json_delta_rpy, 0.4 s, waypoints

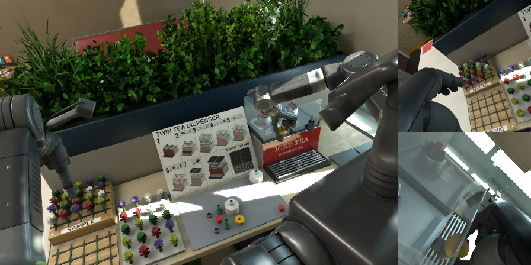R 500 -297 1017, 0 -3 -100, -10 -99 3, 18, tips 16 23 125, 15 67 125, 6 45 70, -10 42 62, -22 41 56. L 376 464 1313, 0 0 -100, -100 0 0, 96, tips 15 12 123, 21 -106 124, 4 -106 125, -13 -107 122, -28 -104 102. Base. Camera -143 393 1670, 74 -36 -56, -51 -85 -13

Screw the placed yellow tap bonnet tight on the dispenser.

{"right": {"position": {"x": 3.1, "y": -1.1, "z": -0.4}, "rotation": {"roll": 0.0, "pitch": -0.2, "yaw": -0.2}, "grip": 0.22, "thumb": {"thumb_x": -13.9, "thumb_y": 0.3, "thumb_z": -0.8}, "index": {"index_x": 14.3, "index_y": 2.0, "index_z": 0.0}, "middle": {"middle_x": 0.0, "middle_y": 0.0, "middle_z": -0.8}, "ring": {"ring_x": -0.1, "ring_y": -0.1, "ring_z": -0.7}, "little": {"little_x": 0.3, "little_y": 0.0, "little_z": 0.0}}, "left": {"position": {"x": 1.8, "y": -0.7, "z": -0.3}, "rotation": {"roll": 0.1, "pitch": 0.0, "yaw": 0.0}}, "base": {"forward": 0.0, "left": -0.1, "turn_left": 0.0}}
